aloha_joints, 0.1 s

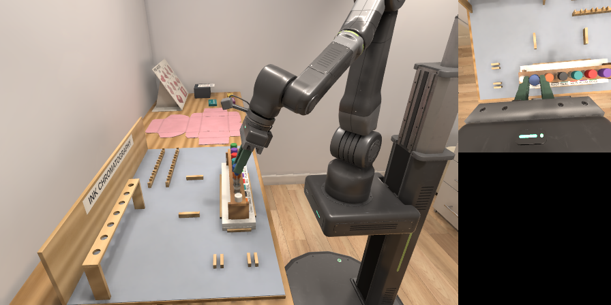R joints -39 10 107 -20 47 51, 444 160 181, 38 -1 -92, -1 -100 1, 21. Torso joints 426. Base. Camera 479 782 539, -2 -89 -46, -100 3 -3
[-0.678, 0.179, 1.870, -0.344, 0.818, 0.886, 0.20, 0.426, 0.000, 0.000, 0.000]

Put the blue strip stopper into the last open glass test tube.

[-0.676, 0.216, 1.922, -0.375, 0.732, 0.928, 0.00, 0.426, 0.000, 0.000, 0.000]
